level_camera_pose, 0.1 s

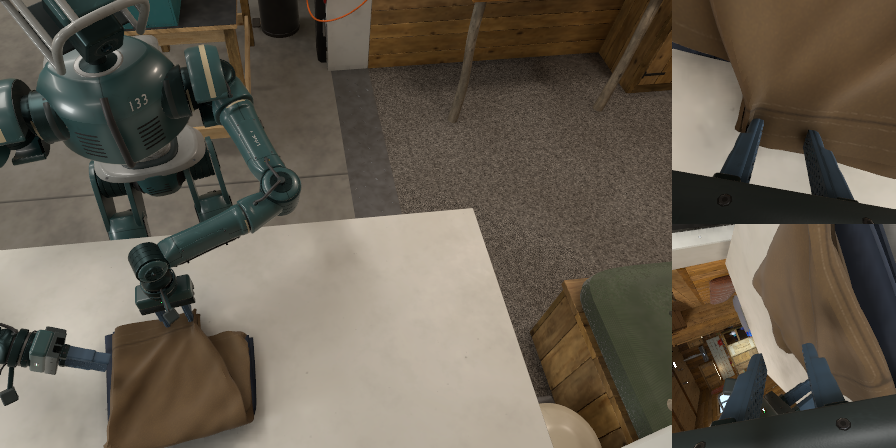R -453 947 343, 89 45 -2, -45 89 3, 35. L -352 1035 475, 4 99 -10, -96 1 -26, 40. Base. Camera 1086, 0 82 58, 100 0 0
R387737336589545498455589503035 L412759369504599490404501474040 B500500500

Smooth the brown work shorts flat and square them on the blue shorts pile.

R386738343589546499454589502032 L412759369504599490404502474040
